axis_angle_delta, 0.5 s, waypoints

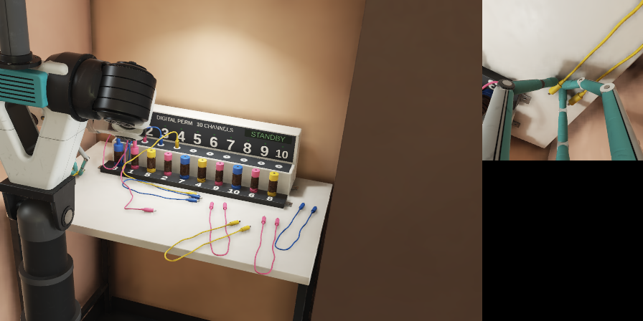R 557 249 9, 26 -6 -96, 7 100 -4, 4, tips 0 -15 197, 3 3 196, -5 3 197. Base. Camera -886 -646 864, 88 19 -43, 25 -97 8

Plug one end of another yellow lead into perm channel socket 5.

position: 0.1 0.0 2.5; rotation: 0.46 0.89 0.02 0.6; gripper: 2.5; thumb: 0.0 2.1 -0.7; index: -1.9 -1.2 -1.0; middle: 2.5 -1.5 -1.4
base: 0.0 -0.1 0.0
